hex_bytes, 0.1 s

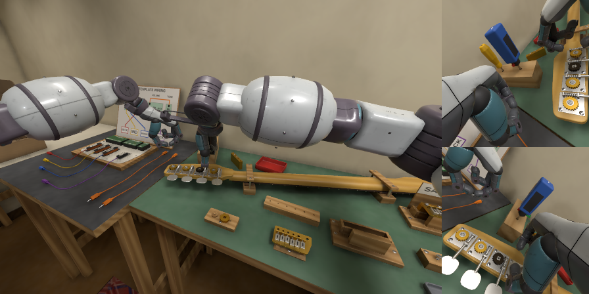R -44 298 508, 0 100 0, 10 0 100, 18, tips 24 31 133, 25 85 135, 9 54 93. L -211 300 628, 1 100 0, -82 1 -57, 0, tips 24 -47 133, 28 -68 135, 9 -55 84. Base. Head -1 26. Camera 399, 0 44 90, 100 0 0

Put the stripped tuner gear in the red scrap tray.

7FA80384C800800800D8F800800800800800800800800800800800800800800800FEF800800800800800800800800800800800800800800
